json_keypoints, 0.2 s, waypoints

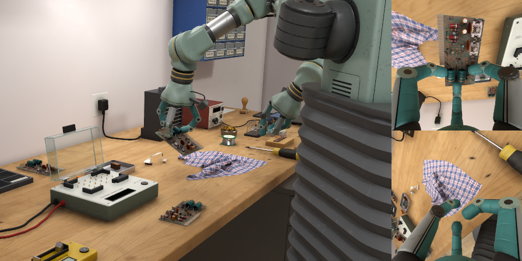R 543 68 867, 38 42 -83, -57 -60 -56, 9, tips 0 0 147, 16 9 109, -16 10 108. L 451 375 895, 18 9 -98, -88 46 -12, 33, tips 0 32 134, 23 -14 131, -13 -7 132. Camera -817 650 1215, 94 -25 -23, -25 -97 4
{"right": {"points": [497.3, 17.6, 966.0, 551.3, 76.3, 875.2, 534.6, 58.7, 858.6], "thumb": [0.0, 0.1, 146.8], "index": [16.5, 9.3, 108.7], "middle": [-16.3, 9.6, 107.8]}, "left": {"points": [430.0, 364.4, 1012.5, 428.1, 387.5, 891.8, 474.5, 362.9, 898.0], "thumb": [0.0, 31.8, 133.7], "index": [22.9, -13.6, 131.2], "middle": [-13.3, -7.0, 131.6]}}

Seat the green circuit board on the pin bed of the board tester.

{"right": {"points": [481.9, -22.8, 1012.4, 534.4, 24.4, 914.2, 514.3, 6.6, 899.6], "thumb": [0.0, -0.1, 146.9], "index": [16.6, 9.3, 108.6], "middle": [-16.4, 9.7, 108.6]}, "left": {"points": [388.6, 397.0, 999.4, 406.7, 428.0, 883.3, 433.4, 400.5, 886.5], "thumb": [0.0, 19.7, 127.5], "index": [13.9, -3.6, 124.2], "middle": [-4.0, -0.5, 124.5]}}
